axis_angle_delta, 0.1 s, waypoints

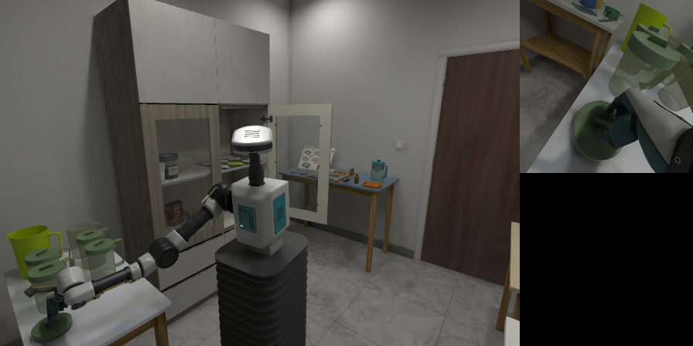R 630 -501 820, 26 -4 -96, -17 -99 0, 13, tips 15 27 124, 16 66 125, 7 44 74, -10 40 66, -21 39 59. Base. Camera 886 610 1558, -80 -55 -23, -56 83 -1

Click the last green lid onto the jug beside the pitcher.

position: 0.0 0.0 0.0; gripper: 0.7; thumb: 0.0 0.5 0.0; index: 0.0 -0.3 0.0; middle: 0.0 0.0 0.0; ring: 0.0 0.1 0.0; little: 0.1 0.0 -0.1
base: 0.0 0.0 0.0
